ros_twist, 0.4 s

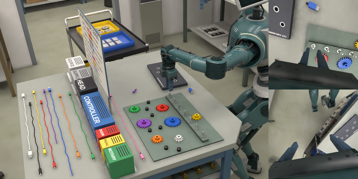R 355 -218 351, 0 0 -100, 0 100 0, 110. L 401 370 84, 0 0 -100, -65 76 0, 26. Base. Camera -63 1774 986, 37 -77 -52, -92 -38 -8

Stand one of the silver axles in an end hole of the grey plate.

right_twist: {linear: {x: 0.000, y: 0.000, z: 0.000}, angular: {x: 0.00, y: 0.00, z: 0.00}}
right_gripper: {position: 0.110}
left_twist: {linear: {x: -0.001, y: -0.001, z: -0.085}, angular: {x: 0.00, y: 0.00, z: 0.00}}
left_gripper: {position: 0.026}
cmd_vel: {linear: {x: 0.000, y: 0.000}, angular: {z: 0.000}}
